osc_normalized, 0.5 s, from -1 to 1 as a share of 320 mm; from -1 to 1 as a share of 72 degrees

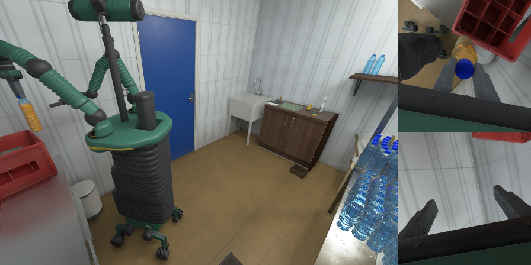R 548 28 491, 91 34 -25, -35 94 1, 100. L 514 228 602, 0 0 -100, 99 -14 0, 30. Base. Camera -692 921 891, 18 -86 -47, -98 -22 2

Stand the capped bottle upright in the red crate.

[0.006, -0.016, 0.000, 0.000, 0.000, -0.006, -0.81, 0.027, 0.093, 0.002, 0.003, -0.006, 0.511, 0.98, 0.000, 0.000, 0.000]
